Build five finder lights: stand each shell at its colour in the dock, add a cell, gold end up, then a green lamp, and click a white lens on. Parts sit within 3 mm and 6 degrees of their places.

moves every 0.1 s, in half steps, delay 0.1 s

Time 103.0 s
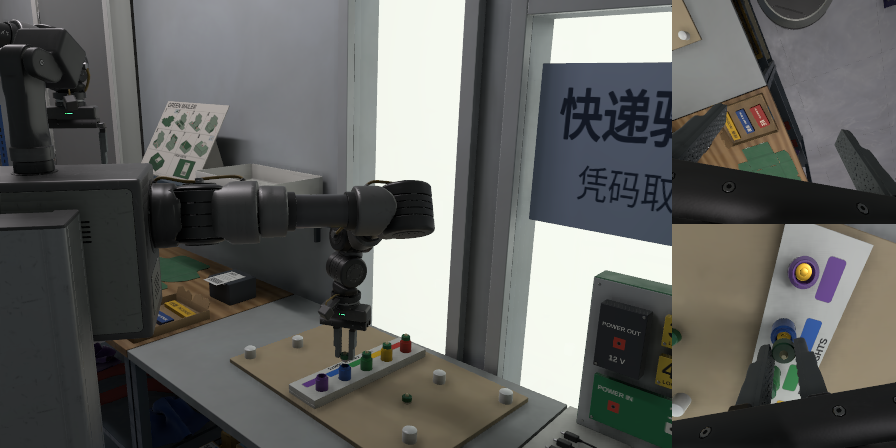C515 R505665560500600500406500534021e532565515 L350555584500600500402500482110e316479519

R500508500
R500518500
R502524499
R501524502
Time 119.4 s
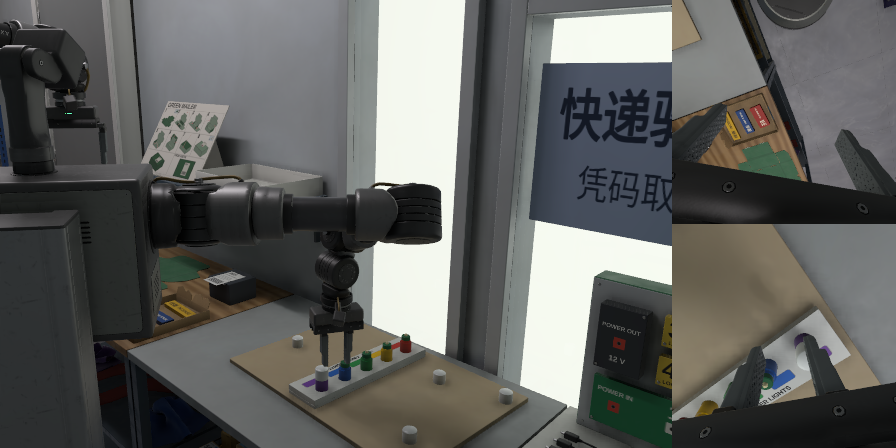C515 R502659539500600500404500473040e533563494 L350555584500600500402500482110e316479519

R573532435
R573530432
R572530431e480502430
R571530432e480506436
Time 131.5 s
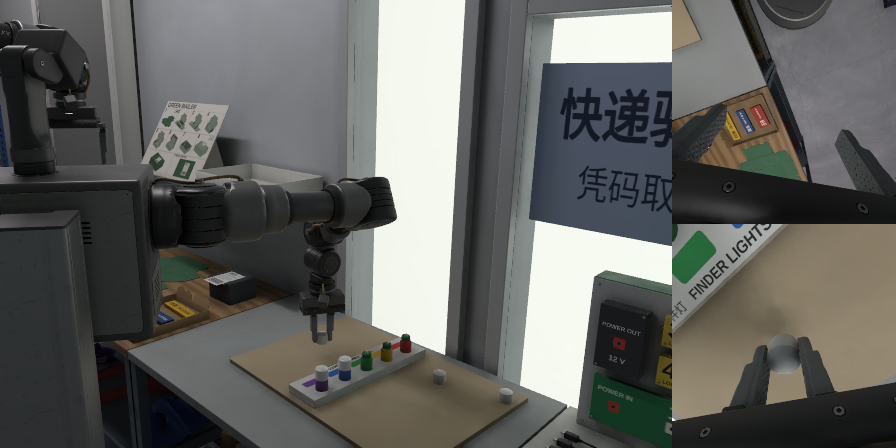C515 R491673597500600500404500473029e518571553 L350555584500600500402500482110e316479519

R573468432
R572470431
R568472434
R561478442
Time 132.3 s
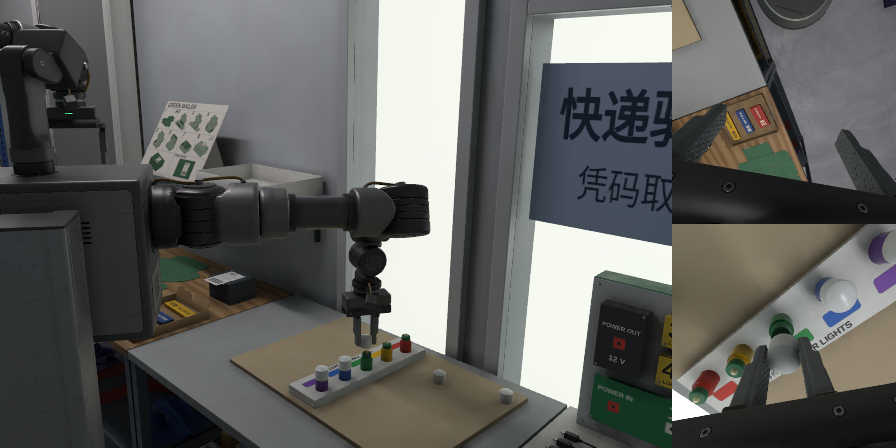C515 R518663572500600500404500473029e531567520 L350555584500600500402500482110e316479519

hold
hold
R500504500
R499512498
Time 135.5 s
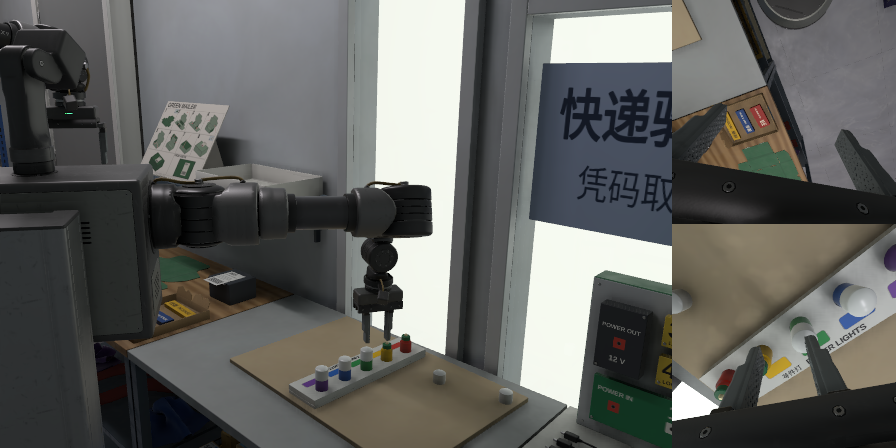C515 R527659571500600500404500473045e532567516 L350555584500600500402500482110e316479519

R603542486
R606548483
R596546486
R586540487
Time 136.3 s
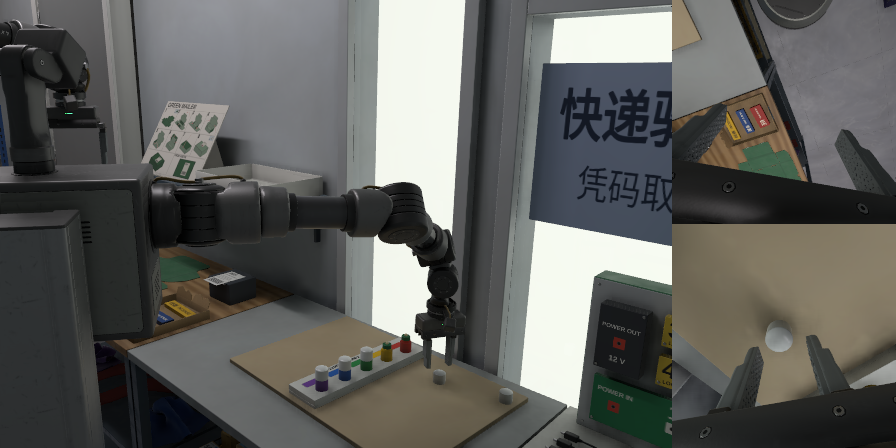C515 R562674565500600500404500473045e530569524 L350555584500600500402500482110e316479519

R500500500
hold
R500502500
R500516500
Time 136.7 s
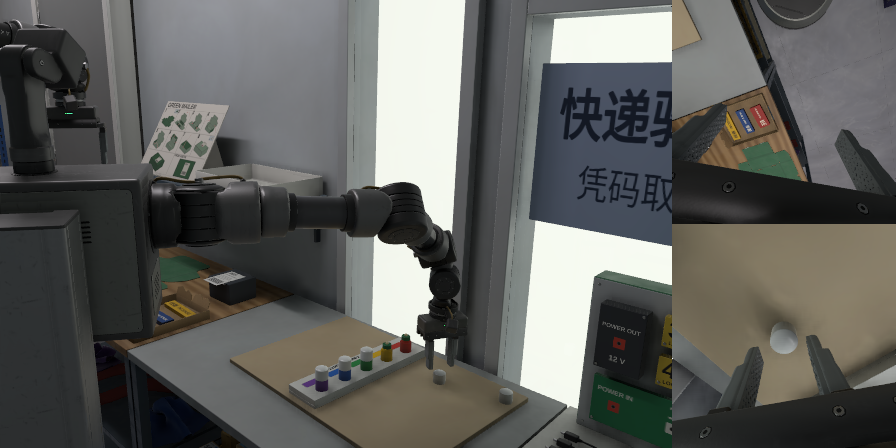C515 R563674565500600500404500473045e530570524 L350555584500600500402500482110e316479519

R498530501
R498534501
R500532500
R500524500
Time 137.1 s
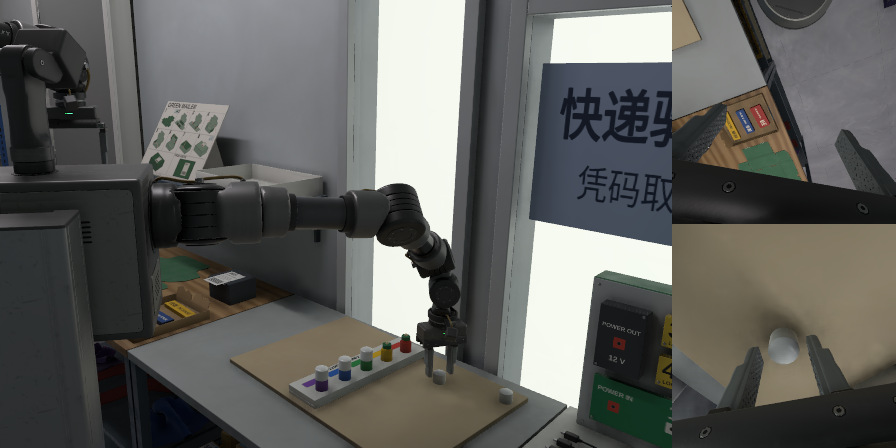C515 R563680565500600500404500473045e529571528 L350555584500600500402500482110e316479519

R499514498
R499506498
hold
hold
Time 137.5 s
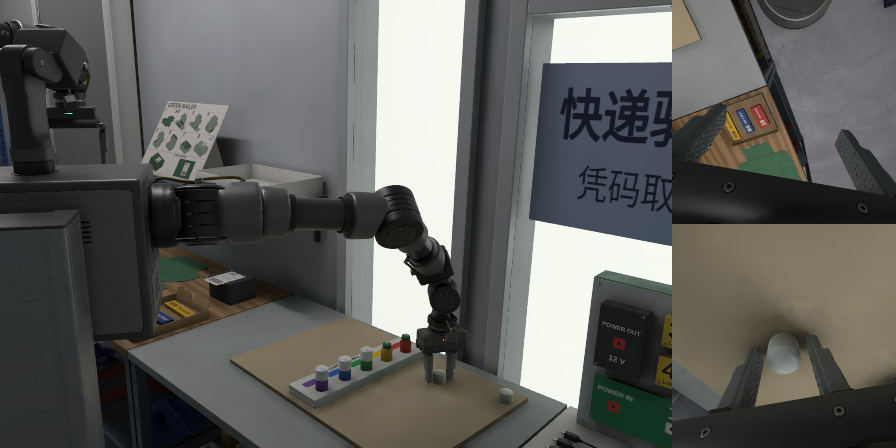C515 R563683565500600500404500473045e528572530 L350555584500600500402500482110e316479519

R500498500500500500474
hold
hold
hold
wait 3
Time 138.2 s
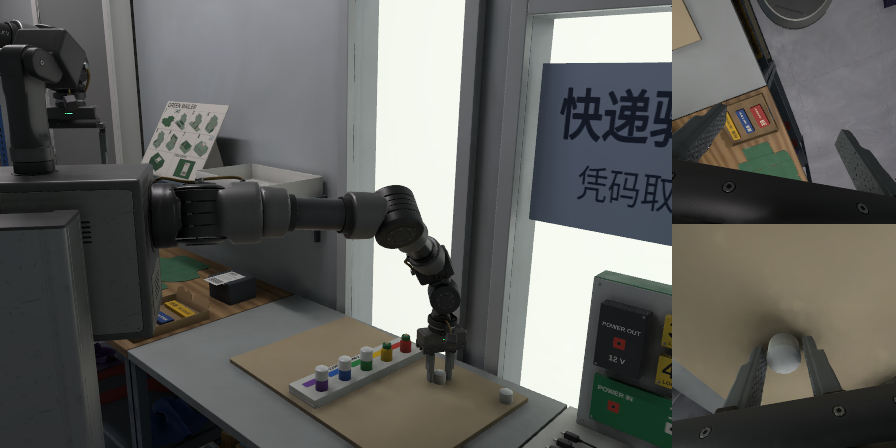C515 R563683565500600500404500473030e528572530 L350555584500600500402500482110e316479519

hold
R497498500
R488482508
R475462516
R451450529
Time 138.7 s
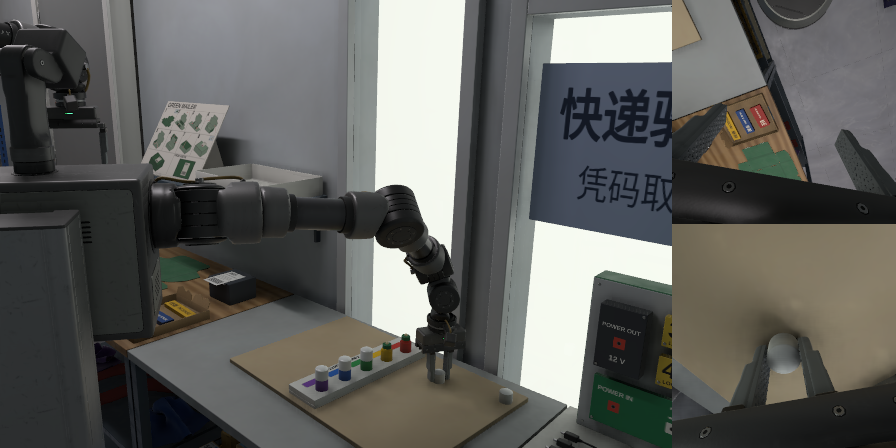C515 R562682566500600500404500473029e529572529 L350555584500600500402500482110e316479519

R433446539
R423444545
R421446549
R425452545
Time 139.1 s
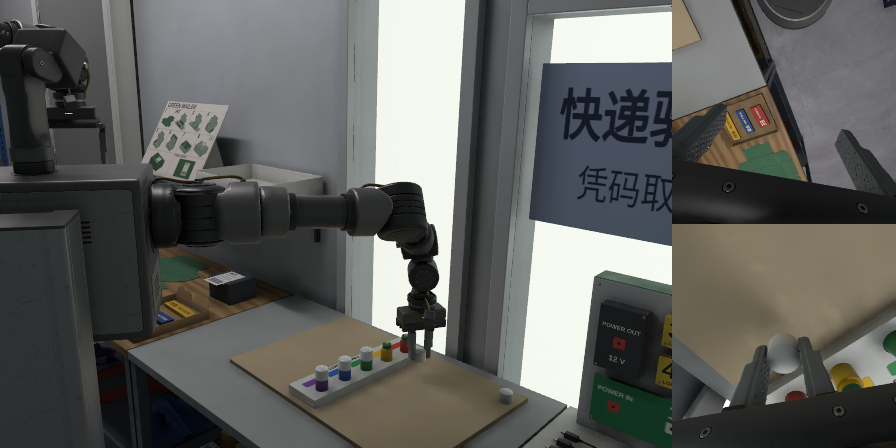C515 R549670574500600501404500473029e530568524 L350555584500600500402500482110e316479519

R433462541
R446480533
R460496524
R479504513
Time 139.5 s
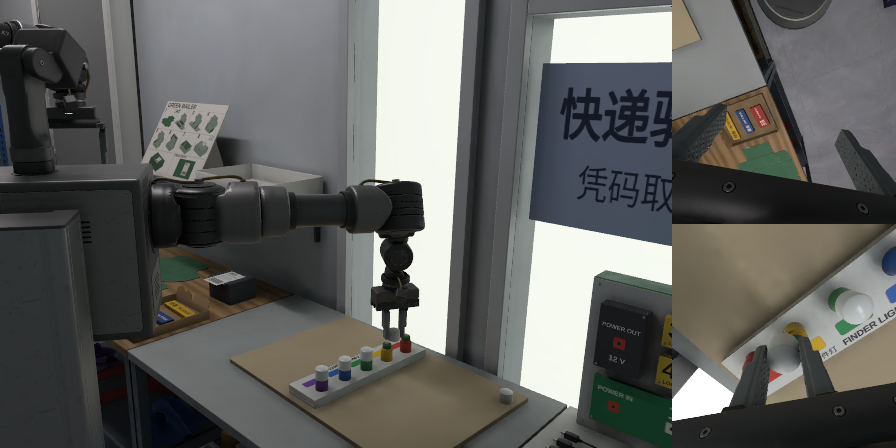C515 R535662582500600500404500473029e529567527 L350555584500600500402500482110e316479519

R493502504
hold
hold
R500506500
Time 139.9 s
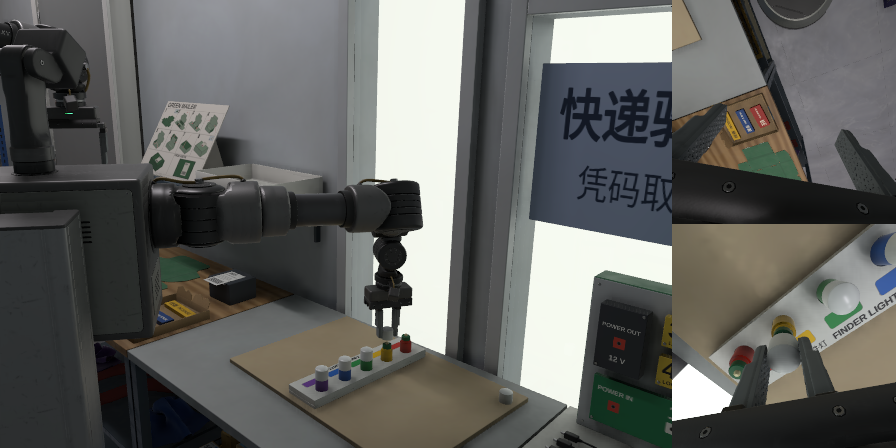C515 R532663584500600500404500473029e529567529 L350555584500600500402500482110e316479519

R500512500
R499518498
R499520498
R500520500
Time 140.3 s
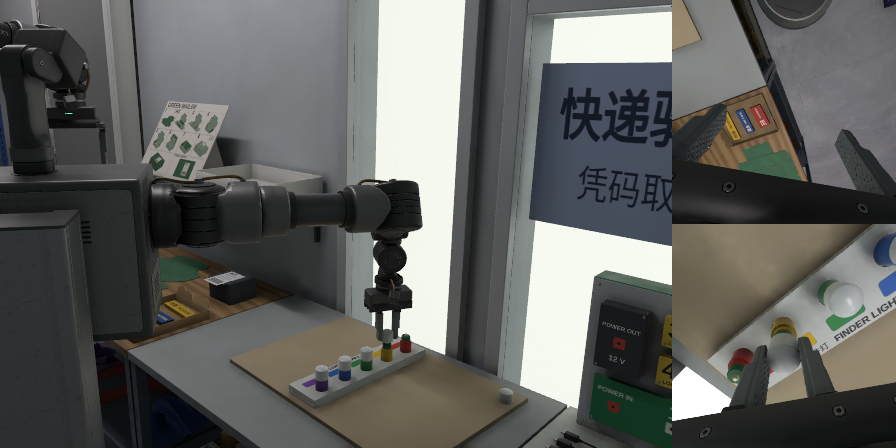C515 R532665584500600500404500473029e529568530 L350555584500600500402500482110e316479519

R500518500
R500514500
R499512498
hold
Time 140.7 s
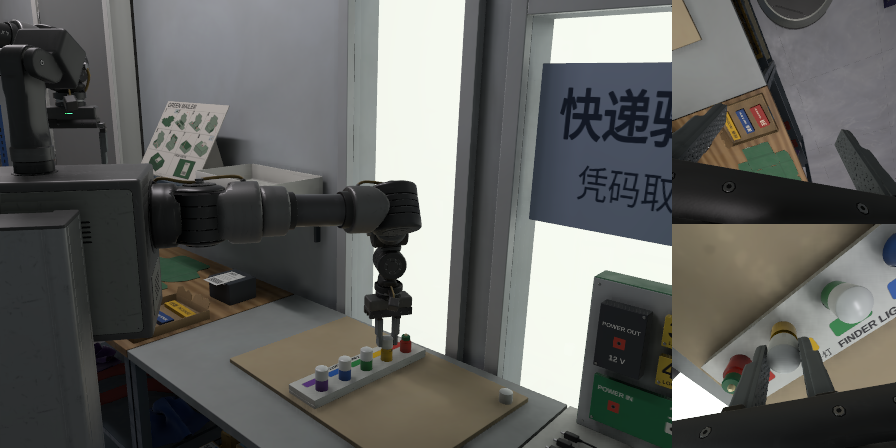C515 R532669584500600500404500473029e528569531 L350555584500600500402500482110e316479519

R500502500
hold
hold
R500506500
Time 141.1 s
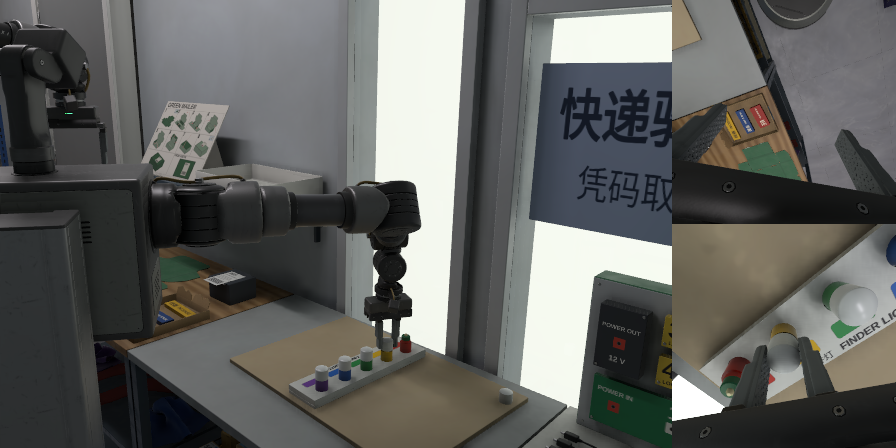C515 R532670584500600500404500473029e528569532 L350555584500600500402500482110e316479519

R500514500
R499518498
R500524500
R500524500
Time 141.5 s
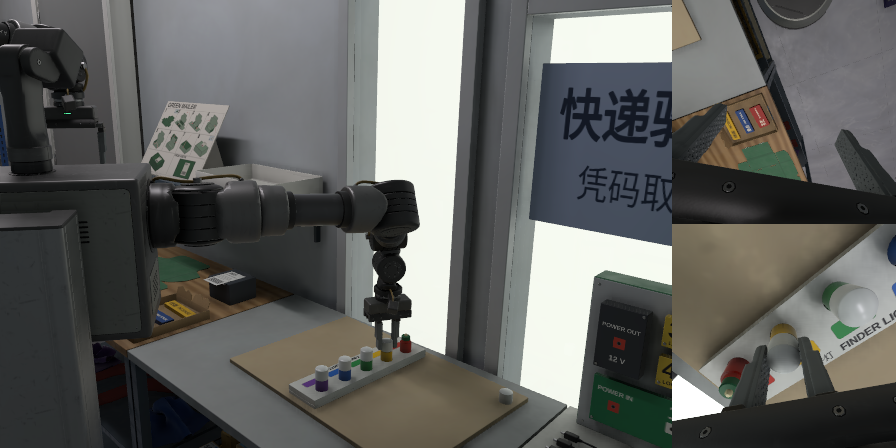C515 R532671584501600501404501473029e528569532 L349555583500600500402500482110e316479519

hold
R502522499
hold
R502518499
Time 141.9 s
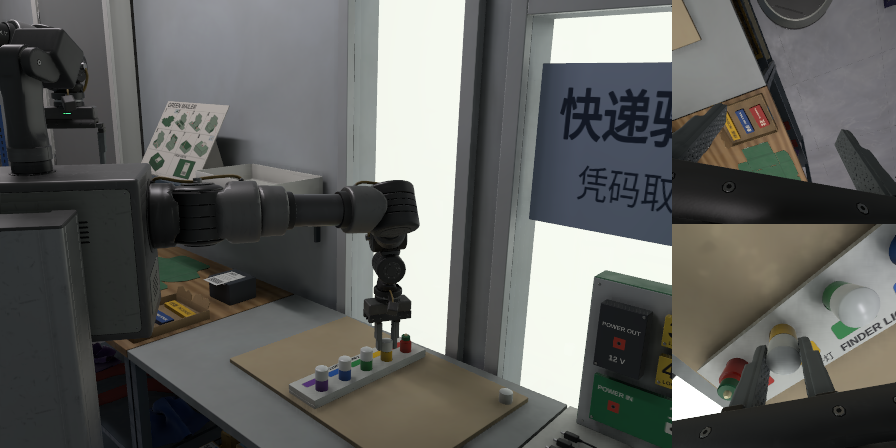C515 R532671584500600501404500473029e528569532 L349555583500600500402500482110e316479519

R502508499
R502500499498500501510
R502498499
hold
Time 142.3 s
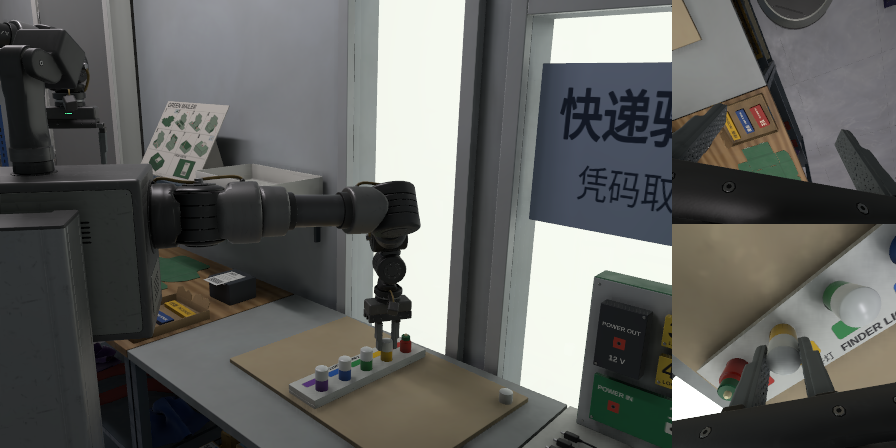C515 R532671584500600500404500473030e528569532 L350555584500600500402500482110e316479519

hold
R497494497
R499484498
R500472500
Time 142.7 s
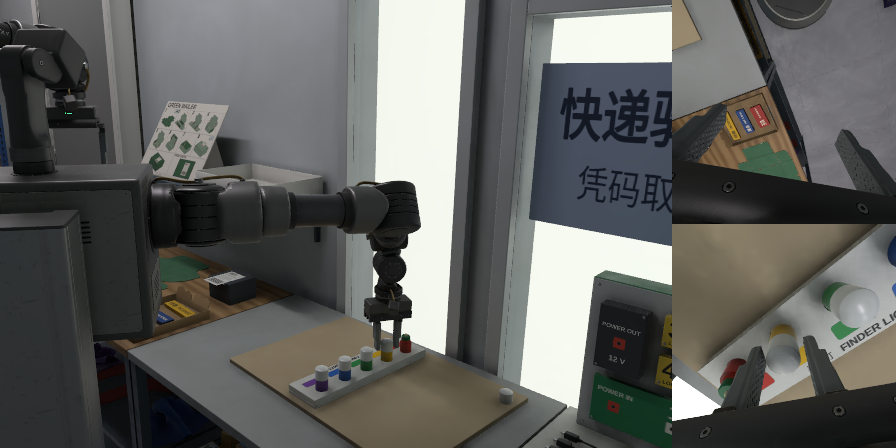C515 R532671584500600500404500473039e528569532 L350555584500600500402500482110e316479519

R500466500
R498466501
R500478500
hold
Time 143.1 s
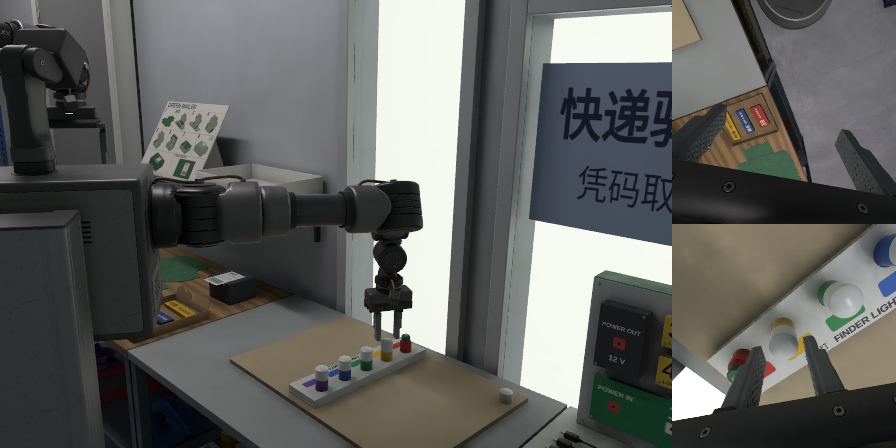C515 R532664584500600500404500473039e529568529 L350555584500600500402500482110e316479519

hold
R500502500499500498461
hold
hold
